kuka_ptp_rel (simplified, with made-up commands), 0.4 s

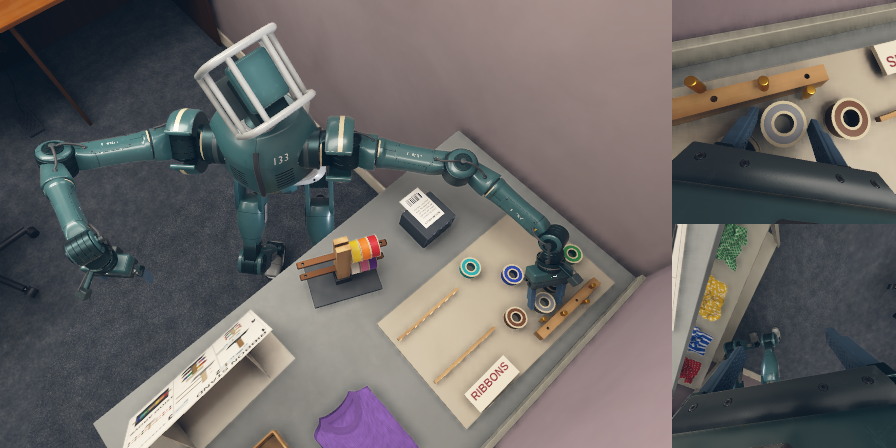R joints 126 61 -110 101 -71 98 -141, 433 -318 162, 0 0 -100, 0 -100 0, 110. L joints 105 86 -116 38 -57 56 -43, 393 805 33, 57 15 -81, 25 -97 0, 69. Torso joints 351. Base. Camera 747 260 1274, -41 -4 -91, -7 100 -1

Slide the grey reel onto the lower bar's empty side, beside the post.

L: PTP_REL {A1 -1.35, A2 -0.40, A3 -0.36, A4 -0.70, A5 1.95, A6 -0.64, A7 -0.96}
